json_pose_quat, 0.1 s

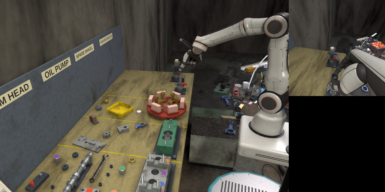R 608 -308 186, 49 0 -87, 0 -100 0, 8, tips 22 46 176, 23 87 178, 10 63 89, -14 61 79, -31 60 72. Camera 247 1145 737, 37 -81 -46, -92 -39 -4
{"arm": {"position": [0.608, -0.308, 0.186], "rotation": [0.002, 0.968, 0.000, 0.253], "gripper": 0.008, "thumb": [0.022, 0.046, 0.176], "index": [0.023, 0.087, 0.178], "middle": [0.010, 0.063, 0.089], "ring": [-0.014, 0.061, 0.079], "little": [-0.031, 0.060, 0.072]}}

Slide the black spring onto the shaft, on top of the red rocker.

{"arm": {"position": [0.608, -0.308, 0.156], "gripper": 0.000, "thumb": [0.024, 0.062, 0.171], "index": [0.025, 0.068, 0.172], "middle": [0.009, 0.063, 0.090], "ring": [-0.014, 0.060, 0.080]}}
